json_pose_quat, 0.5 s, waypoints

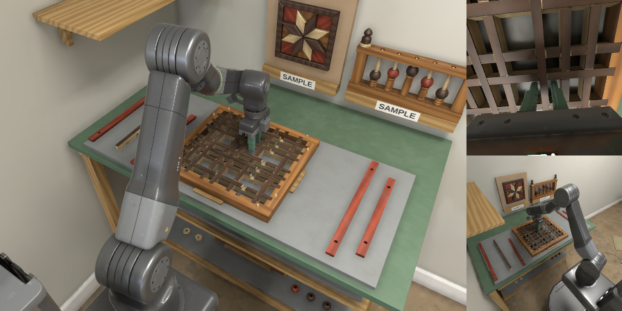R 619 31 860, 0 -1 -100, 100 0 0, 22. Base. Camera -165 -384 1661, 61 39 -69, 53 -85 -1
{"arm": {"position": [0.619, 0.031, 0.860], "rotation": [0.003, 0.706, 0.708, -0.003], "gripper": 0.022}, "base": [0.000, 0.000, 0.000]}

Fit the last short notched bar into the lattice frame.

{"arm": {"position": [0.619, 0.034, 0.890], "rotation": [0.003, 0.709, 0.705, -0.004]}}
